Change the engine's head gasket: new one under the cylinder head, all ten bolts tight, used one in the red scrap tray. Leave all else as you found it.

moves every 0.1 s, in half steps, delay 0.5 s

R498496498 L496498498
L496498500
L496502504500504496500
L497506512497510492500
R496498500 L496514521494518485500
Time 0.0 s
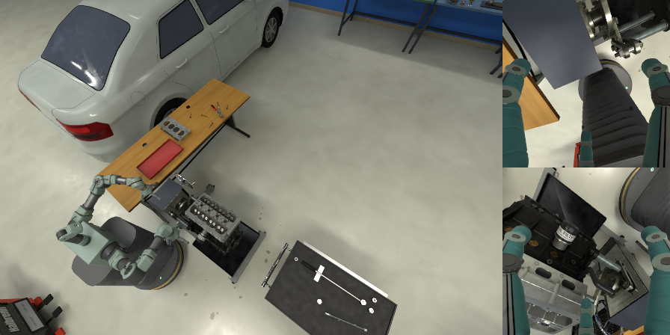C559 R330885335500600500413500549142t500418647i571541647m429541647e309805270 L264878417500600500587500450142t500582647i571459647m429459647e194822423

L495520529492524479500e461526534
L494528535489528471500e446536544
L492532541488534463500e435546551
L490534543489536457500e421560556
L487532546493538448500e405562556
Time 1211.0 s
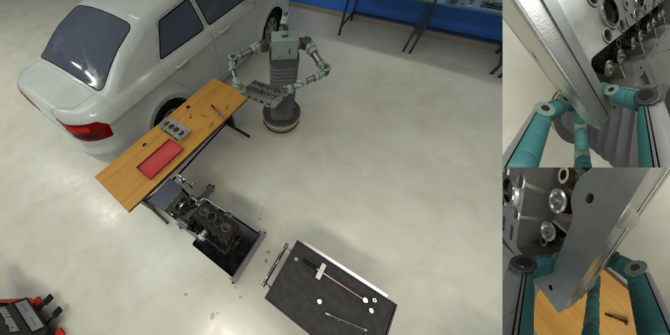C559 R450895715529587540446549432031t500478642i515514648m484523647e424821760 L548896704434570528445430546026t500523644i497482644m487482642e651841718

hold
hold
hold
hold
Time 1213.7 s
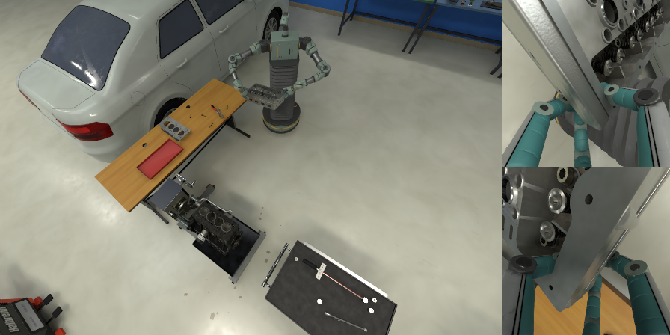C559 R453909719531588536447548430031t500478642i514514648m487525646e423828764 L550905707439574528443434549025t500523644i497483642m487483641e651844719

R497440490 L503440492i476534469m523525480
R497438490 L505440491501498506500m524525480
R497436490504500502500 L505438489i475534468
R499434490 L505436489503496506500
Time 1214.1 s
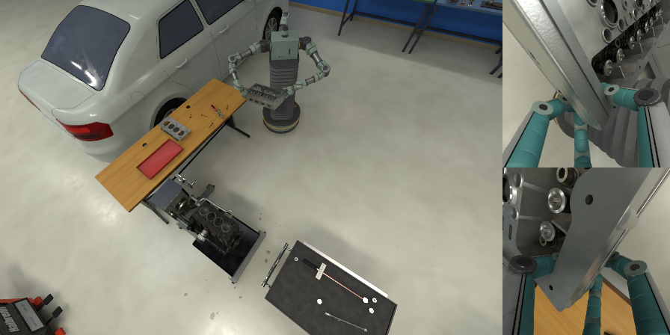C559 R452908719531588536447548430031t500478642i515514648m487525646e423827764 L550904707438573528443434548025t500523644i497483642m487483641e651844719

R497432490 L503434490m525525479
R497428488504500502500 L503434490503496506500i476534468m524525479
R497428490 L503434490i474534467m525525479
R497428490 L505434491501498508500
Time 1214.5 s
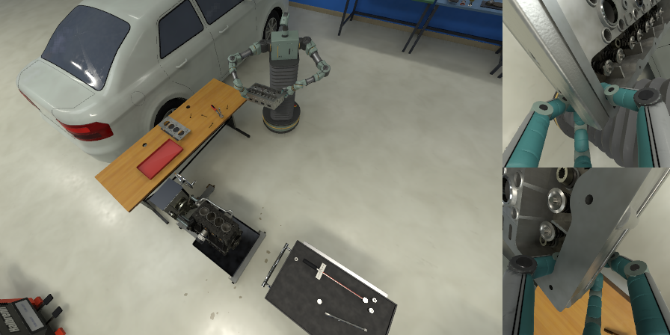C559 R452906719530588536446547430030t500477642i514514648m489524645e423826764 L550903707438573528443433548025t500523644i497483642m487483641e651843719

R499428490504500500500 L505434489
R499426490 L505434489501496506500
R499426490506498499500 L505434489503496506500
R497428490 L505434489
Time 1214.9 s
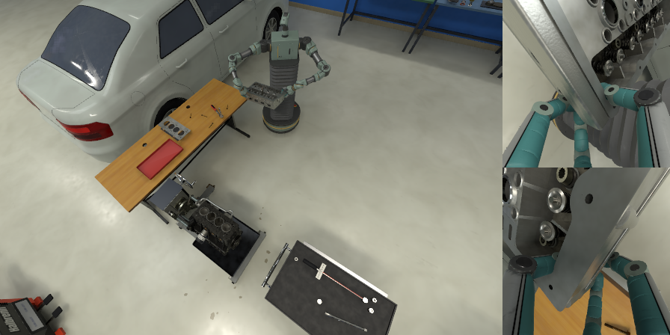C559 R452903718530588537446548431030t500477642i514514648m489525645e423825763 L549900705437572528444432547025t500523644i497483642m487482641e651842719

R497430490506498499500 L505434489
R497432490 L505436489501496506500
R497434490i467471464m511474484 L505438491501496506500
R499432490504500498500 L505438491
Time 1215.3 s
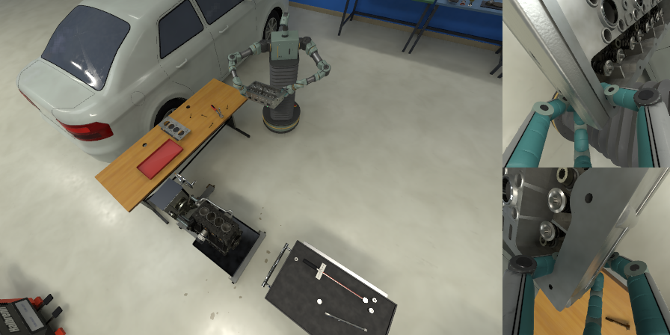C559 R451898717529588538445548431031t500477642i514514648m489525645e423823763 L549897705435571528445431547025t500522644i497483642m487482642e652842719

R499434492 L507440493
R499438494 L507442493501496508500
R501442494 L508444495
L508448495
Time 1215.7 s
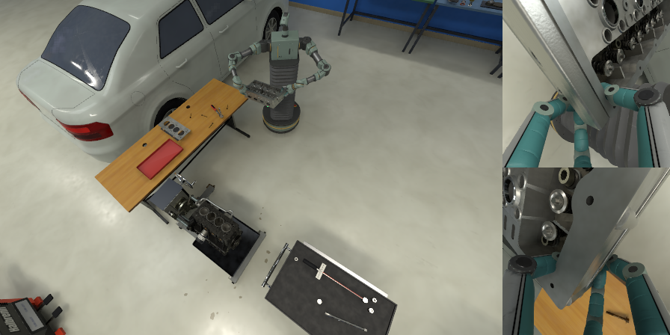C559 R450894715527587540445548432024t500476643i510515646m502519638e424820761 L548894703434570528445430546026t500523644i497483643m488482642e652840718

hold
hold
R500452498
hold
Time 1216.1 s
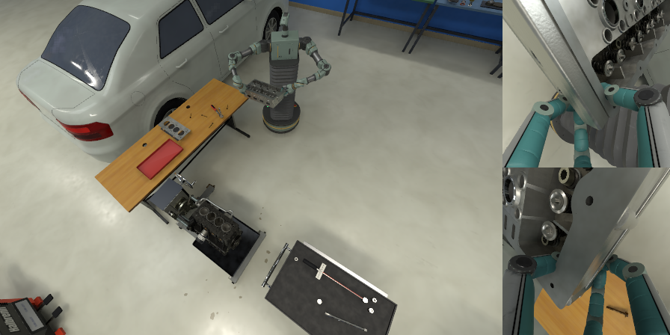C559 R450891714526587541445548432024t500476643i509515646m501519638e424819760 L548892703433569528446429545026t500523644i497482643m488482642e652840718

hold
hold
hold
B500499500
B499498500
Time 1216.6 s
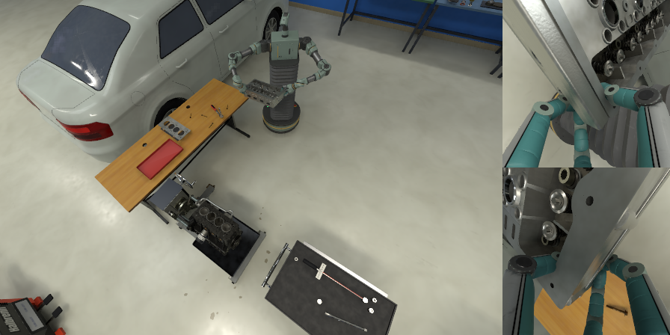C559 R450890714526587541445548432024t500476643i509515646m501519638e424818760 L548892702433569528446429545026t500523644i497482643m488482642e652840718

hold
R500454498 B499498500
B499498500
B498497500
B498497500
B498497500
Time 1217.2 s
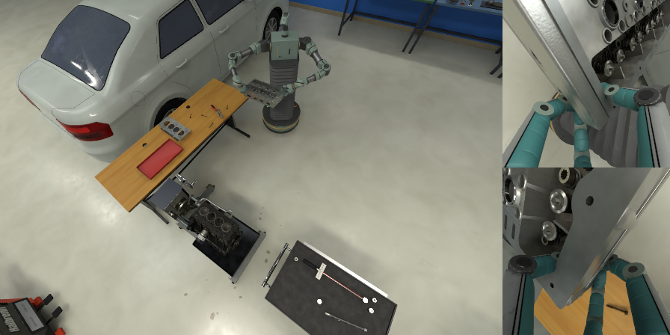C559 R450890714526587541445548432024t500476643i509515646m501519638e424818761 L547892702433569528446429545026t500523644i497482643m488482642e651840718

B498496500
B498496500
B498496500
B498496500
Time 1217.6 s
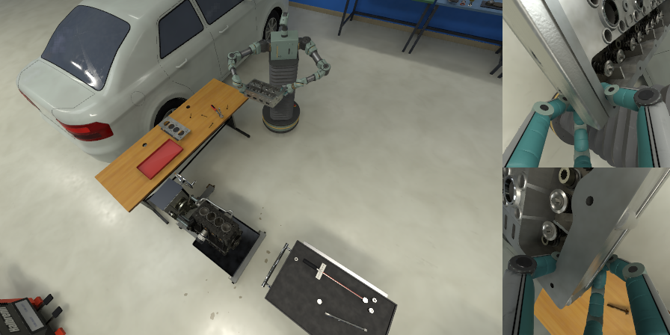C559 R449890715526587541445548432024t500476643i509515646m501519638e423818761 L546892703433569528446429545026t500523644i497482643m488482642e651840719

B498495500
B497495500
B497495500
B497495499
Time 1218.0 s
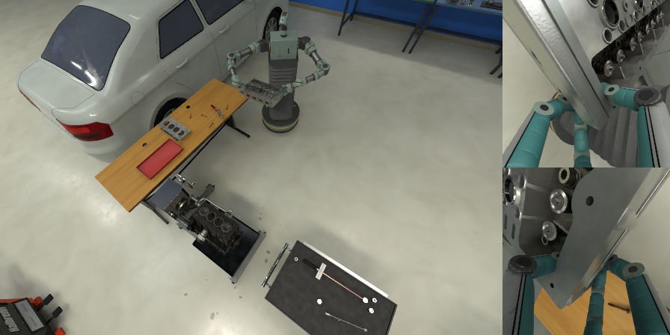C559 R447890716526587541445548432024t500476643i509515646m501519638e422818762 L545892704433569528446429545026t500523644i497482643m488482642e649840720

B498495500
B497495500
B497495500
B497495499
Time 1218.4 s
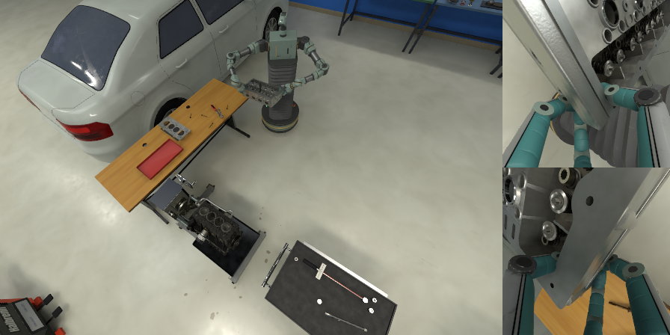C559 R445890717526587541445548432024t500476643i509515646m501519638e420818763 L543892705433569528446429545026t500523644i497482643m488482642e647840721

B498495500
B497494500
B497494500
B497495500
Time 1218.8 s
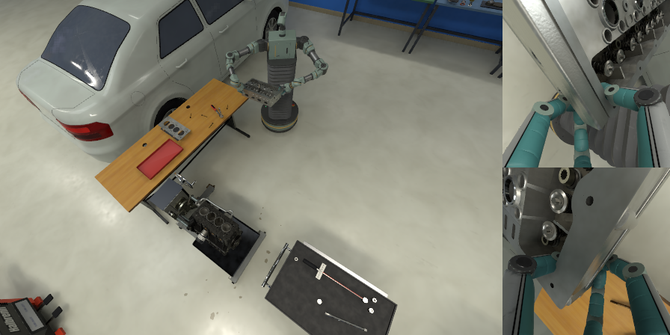C559 R443890718526587541445548432024t500476643i509515646m501519638e418818764 L541892706433569528446429545026t500523644i497482643m488482642e645840722

B498495500
B497495500
B497495500
B498496500
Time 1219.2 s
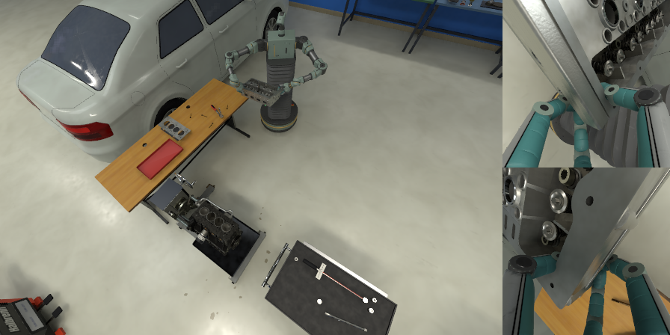C559 R441890720526587541445548432024t500476643i509515646m501519638e416818766 L539892708433569528446429545026t500523644i497482643m488482642e643840723

B498496500
B498496500
B498496500
B498497500
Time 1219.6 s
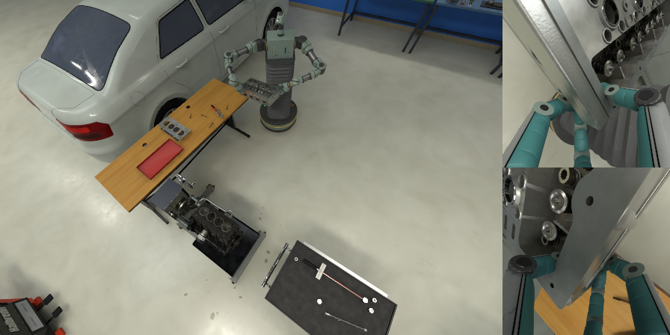C559 R439890721526587541445548432024t500476643i509515646m501519638e414818767 L537892709433569528446429545026t500523644i497482643m488482642e641840725

B498497500
B498497500
hold
B499498500
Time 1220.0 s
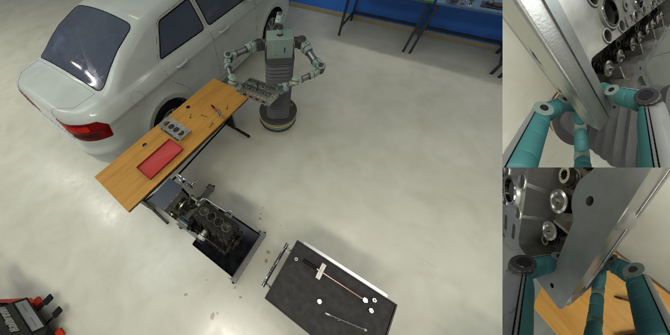C559 R438890722526587541445548432024t500476643i509515646m501519638e412818768 L535892710433569528446429545026t500523644i497482643m488482642e639840725

hold
B499498500
hold
hold
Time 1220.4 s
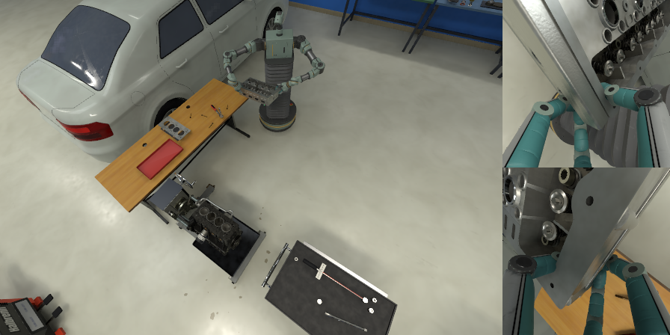C559 R437890723526587541445548432024t500476643i509515646m501519638e411818769 L534892711433569528446429545026t500523644i497482643m488482642e638840726

hold
hold
hold
B500499500
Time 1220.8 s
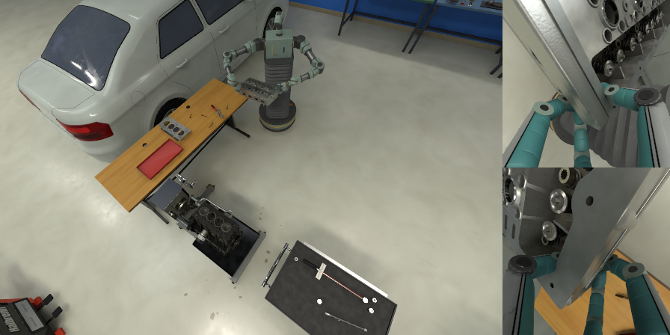C559 R436890723526587541445548432024t500476643i509515646m501519638e411818769 L534892711433569528446429545026t500523644i497482643m488482642e638840726

B499498500
hold
B499498500
B499498500
B498497500
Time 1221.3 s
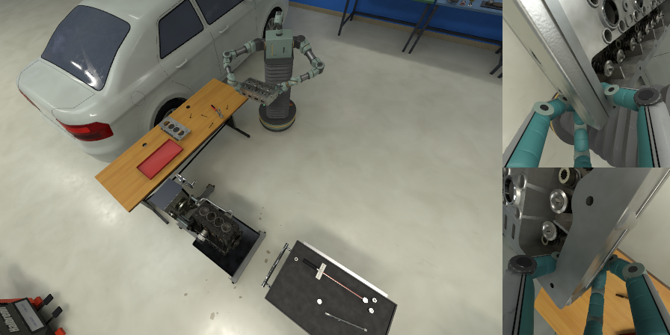C559 R436890723526587541445548432024t500476643i509515646m501519638e410818769 L534892711433569528446429545026t500523644i497482643m488482642e638840726

B498497500
B498496500
B498496500
B498496500
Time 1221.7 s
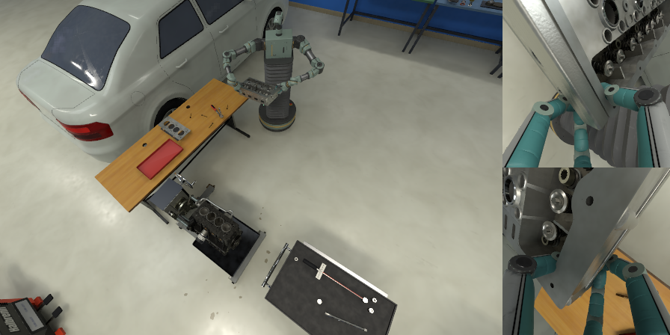C559 R435890723526587541445548432024t500476643i509515646m501519638e410818769 L533892711433569528446429545026t500523644i497482643m488482642e637840727

B498496499
B498496499
B498495500
B497495500
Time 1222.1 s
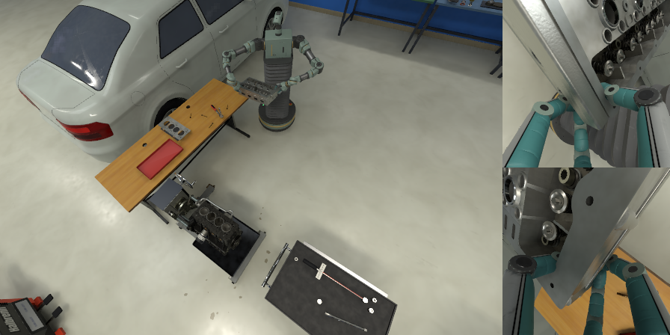C559 R434890724526588541445548432024t500476643i509515646m501519638e408818770 L532892712433569528446429545026t500523644i497482643m488482642e635840728

B497495500
B497495500
B498495500
B497495500
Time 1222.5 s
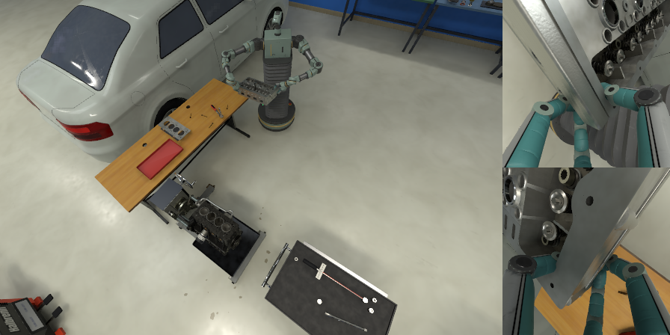C559 R432890725526587541445548432024t500476643i509515646m501519638e407818771 L530892713433569528446429546026t500523644i497482643m488482642e634840728

B497495500
B497495500
B497495500
B497495500
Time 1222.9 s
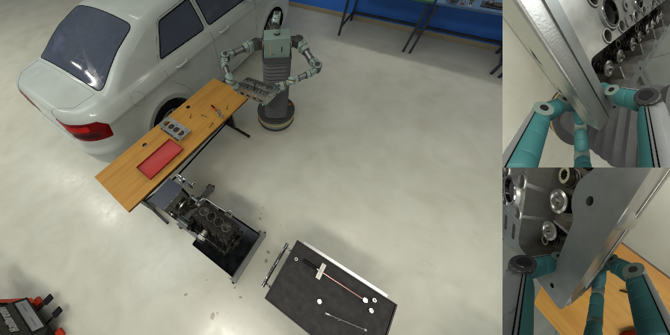C559 R430890726526588541445548432024t500476643i509515646m501519638e405818772 L528892714433569528446429546026t500523644i497482643m488482642e632840730

B497494500
B498495500
B498495500
B498495500
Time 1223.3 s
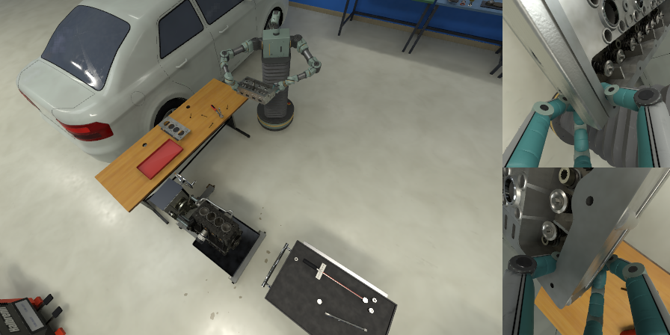C559 R428890728526587541445548432024t500476643i509515646m501519638e403818774 L526892715433569528446429546026t500523644i497482643m488482642e630840731

B497495500
B497496500
B498496500
B498496500
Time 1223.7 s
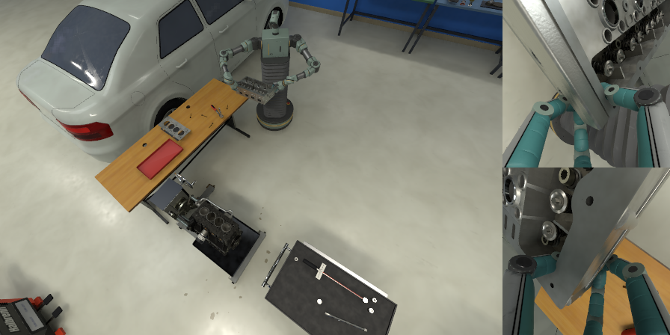C559 R426890729526587541445548432024t500476643i509515646m501519638e401818775 L524892717433569528446429546026t500523644i497482643m488482642e628840732

B498496500
B498497500
B498497500
B498497500
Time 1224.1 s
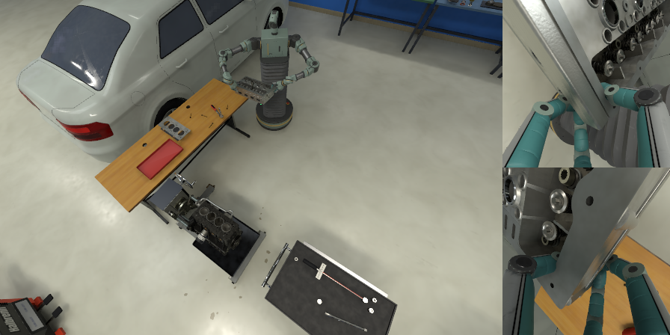C559 R425890730526587541445548432024t500476643i509515646m501519638e399818776 L522892717433569528446429545026t500523644i497482643m488482642e627840733

hold
B499498500
hold
B499498500
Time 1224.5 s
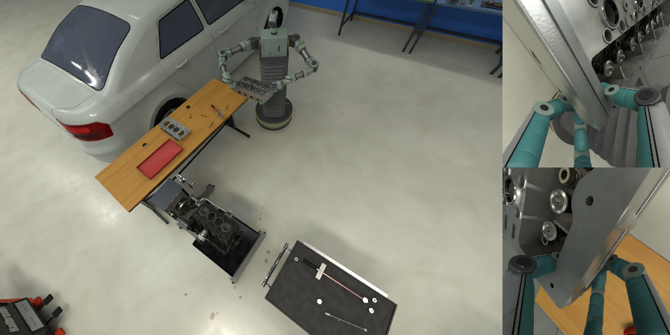C559 R423890731526587541445548432024t500476643i509515646m501519638e398818777 L521892719433569528446429545026t500523644i497482643m488482642e625840734

hold
hold
hold
hold
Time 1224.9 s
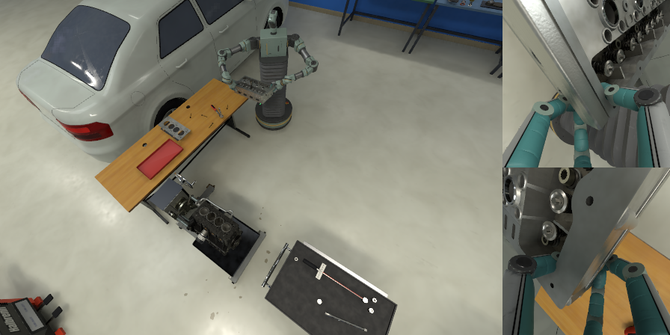C559 R422890731526587541445548432024t500476643i509515646m501519638e397818778 L520892719433569528446429546026t500523644i497482643m488482642e624840735

B500499500
hold
B499498500
hold
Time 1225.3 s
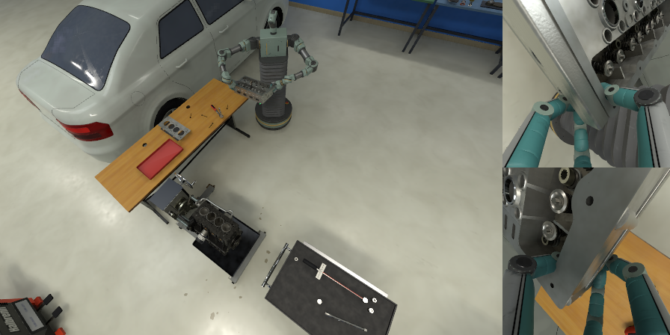C559 R422890732526587541445548432024t500476643i509515646m501519638e397818778 L520892719433569528446429545026t500523644i497482643m488482642e624840735

B499498500
B499498499
B498497500
B498497500
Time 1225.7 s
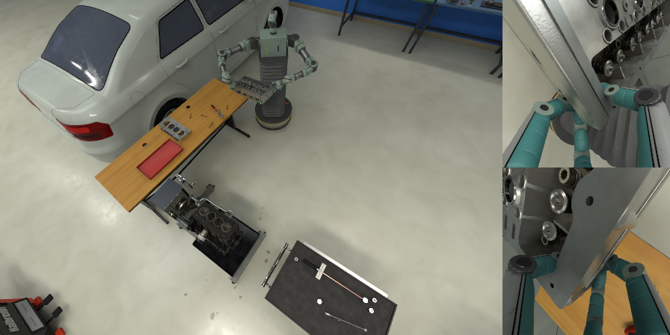C559 R422890732526587541445548432024t500476643i509515646m501519638e396818778 L520892719433569528446429545026t500523644i497482643m488482642e623840735

B498496500
B498496499
B498496500
B498496500
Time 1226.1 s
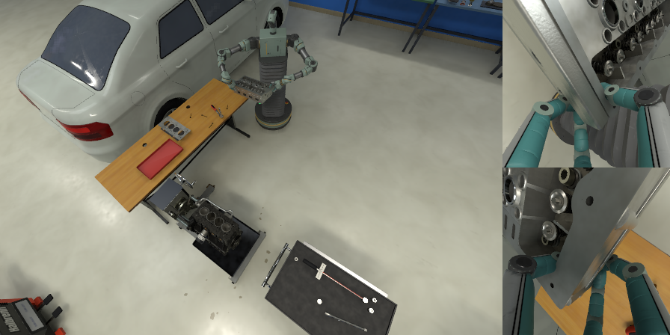C559 R421890732526587541445548432024t500476643i509515646m501519638e396818778 L518892720433569528446429546026t500523644i497482643m488482642e623840735

B498496500
B498495500
B497495500
B497495500
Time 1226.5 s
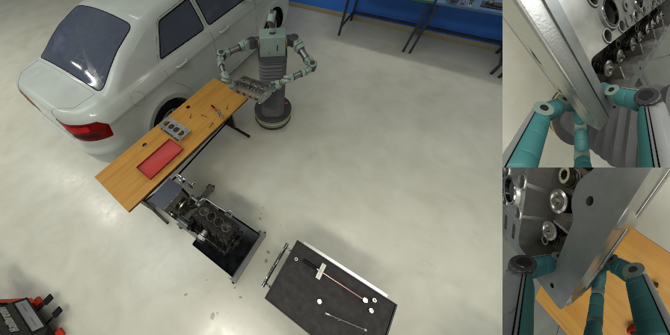C559 R419890733526587541445548432024t500476643i509515646m501519638e394818779 L517892721433569528446429546026t500523644i497482643m488482642e621840736

B497495500
B498495500
B497495500
B497495500
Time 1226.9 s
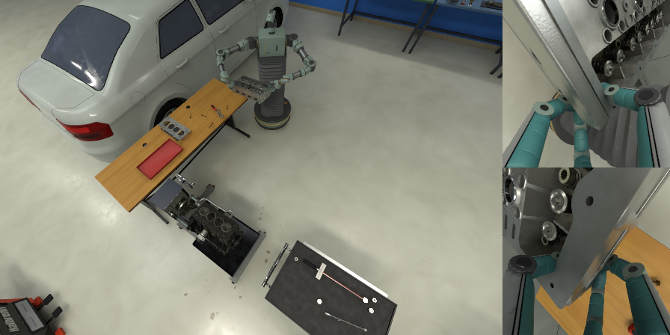C559 R418890734526587541445548432024t500476643i509515646m501519638e393818780 L515892722433569528446429546026t500523644i497482643m488482642e620840737

B497494500
B497494500
B497495500
B497495500
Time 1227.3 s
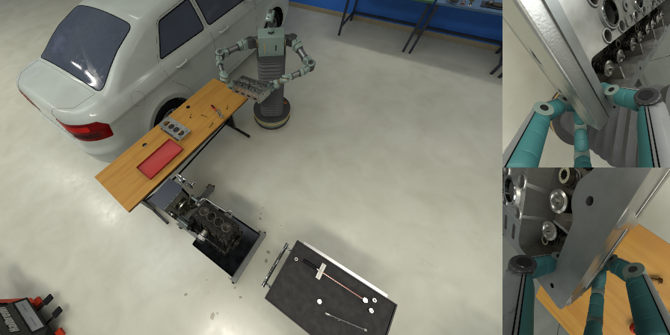C559 R415890736526587541445548432024t500476643i509515646m501519638e390818782 L513892723433569528446429546026t500523644i497482643m488482642e617840738

B498495500
B498495500
B498496500
B497496500
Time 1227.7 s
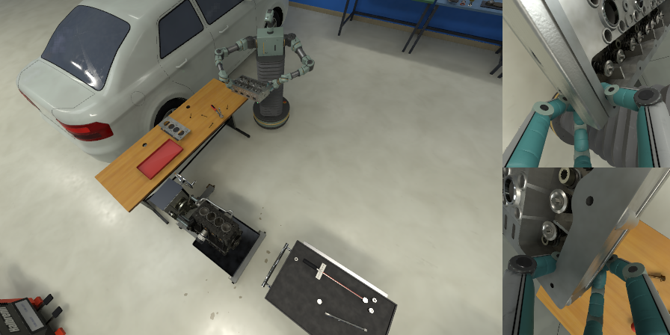C559 R414890737526587541445548432024t500476643i509515646m501519638e388818783 L511892724433569528446429546026t500523644i497482643m488482642e616840739

B497495500
B498495500
B498496499
B498497499
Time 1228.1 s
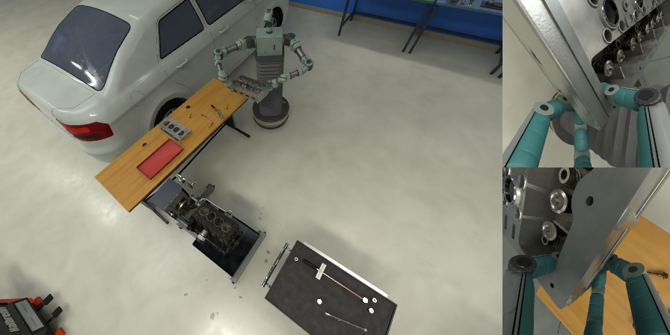C559 R412890738526587541445548432024t500476643i509515646m501519638e387818784 L509892725433569528446429546026t500523644i497482643m488482642e614840741

B498497500
B499497501
B499497500
B499497500
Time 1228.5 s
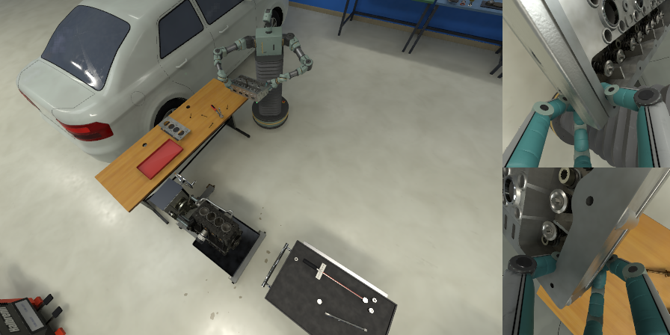C559 R410890739526587541445548432024t500476643i509515646m501519638e384818785 L507892727433569528446429546026t500523644i497482643m488482642e612840742

hold
B499499500
B499499500
hold
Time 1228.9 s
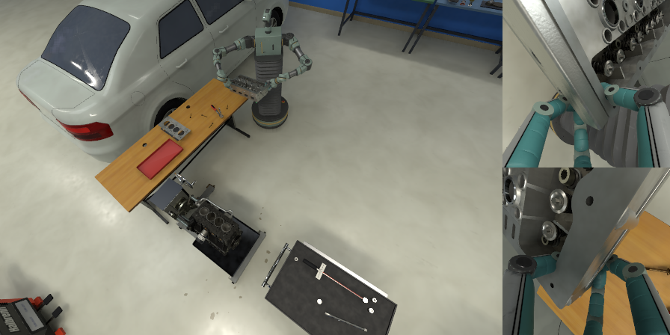C559 R409890740526587541445548432024t500476643i509515646m501519638e383818786 L506892727433569528446429546026t500523644i497482643m488482642e610840743

hold
hold
B499499499
hold
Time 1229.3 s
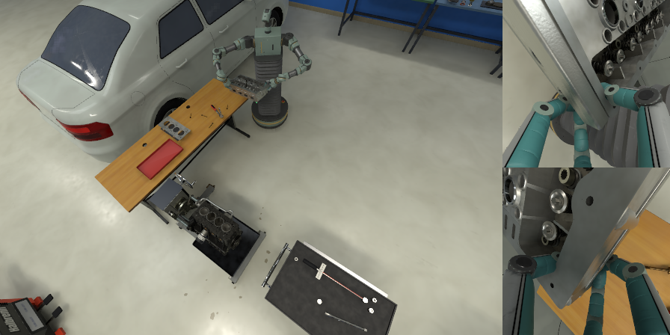C559 R408890740526587541445548432024t500476643i509515646m501519638e383818786 L506892728433569528446429546026t500523644i497482643m488482642e610840743

hold
B500499500
B499498500
B499497501
B499497500
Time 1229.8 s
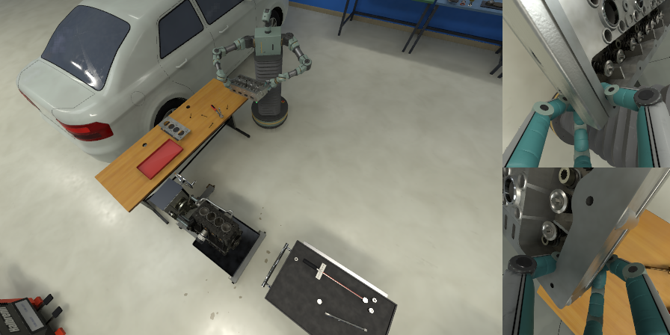C559 R408890740526587541445548432024t500476643i509515646m501519638e383818786 L506892728433569528446429546026t500523644i497482643m488482642e610840743

B499497500
B498497500
B498497500
B498497500
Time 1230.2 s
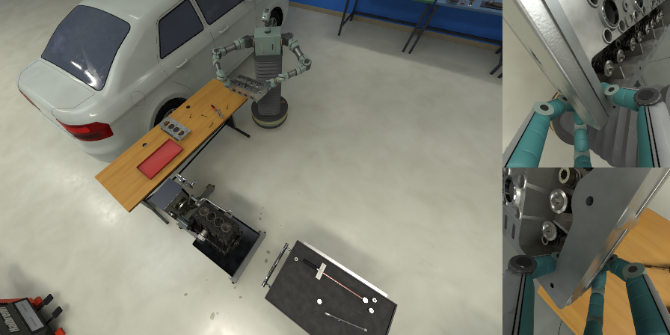C559 R407890741526587541444548432024t500476643i509515646m501519638e382818787 L505892728433569529446429546026t500523644i497482643m488482642e609840744

B498496500
B497495500
B497495500
B498496500
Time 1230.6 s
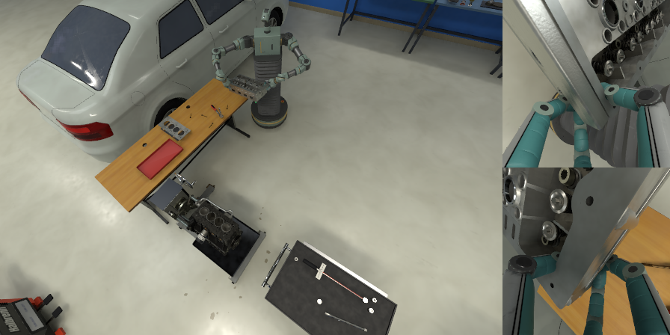C559 R406890741526587541445548432024t500476643i509515646m501519638e381818787 L504892729433569529446429546026t500523644i497482643m488482642e608840744

B498496500
B497495500
B497495500
B497495500
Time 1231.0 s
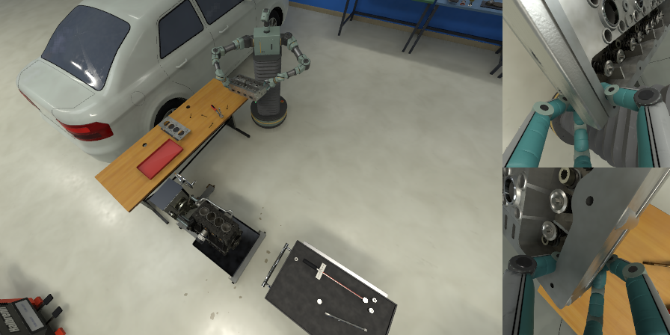C559 R405890742526587541444548432024t500476643i509515646m501519638e379818789 L502892730433569529446429546026t500523644i497482643m488482642e606840745

B497495499
B497494500
B498494500
B498494500
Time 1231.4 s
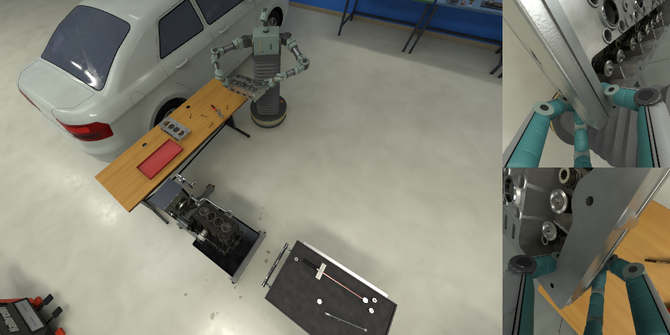C559 R403890743526587541444548432024t500476643i509515646m501519638e378818790 L501892731433569529446429546026t500523644i497482643m488482642e605840746

B497495500
B497495500
B497495500
B497495500
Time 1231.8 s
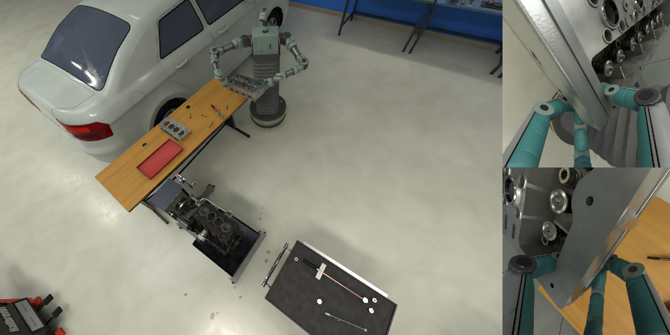C559 R401890745526587541444548432024t500476643i509515646m501519638e376818791 L499892732433569529446429546026t500523644i497482643m488482642e603840747

B497496500
B498496500
B498496499
B498495500
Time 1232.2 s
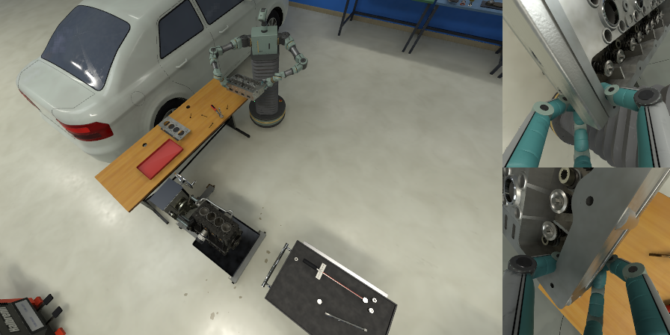C559 R399890746526587541445548432024t500476643i509515646m501519638e374818792 L496892733433569529446429546026t500523644i497482643m488482642e600840748

B498496500
B498496500
B498497500
B498497500
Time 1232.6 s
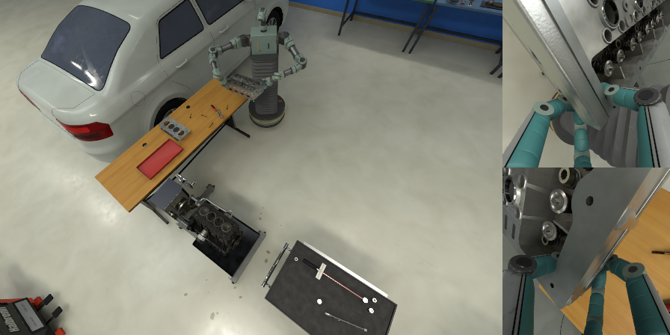C559 R397890747526588541444548432024t500476643i509515646m501519638e371818794 L494892735433569529446429546026t500523644i497482643m488482642e598840750

B499498500
B499498500
B499498500
hold
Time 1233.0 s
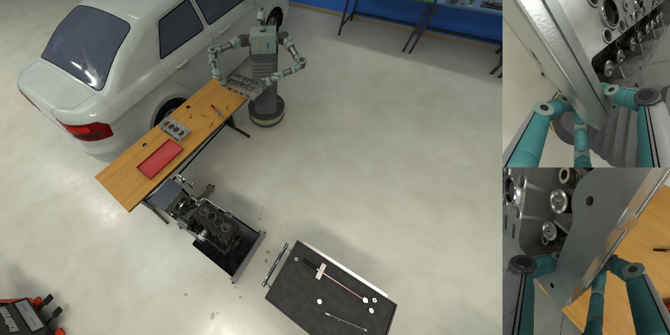C559 R395890748526587541444548432024t500476643i509515646m501519638e370818795 L493892735433569529446429546026t500523644i497482643m488482642e597840751

B499498500
hold
hold
hold
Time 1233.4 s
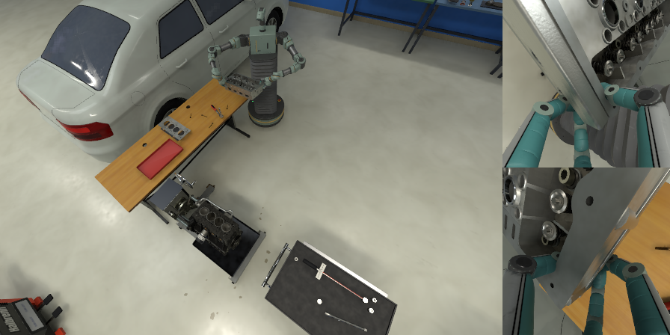C559 R394890749526587541444548432024t500476643i509515646m501519638e369818795 L492892736433569529446429546026t500523644i497482643m488482642e596840751

hold
hold
B500499500
B499498500
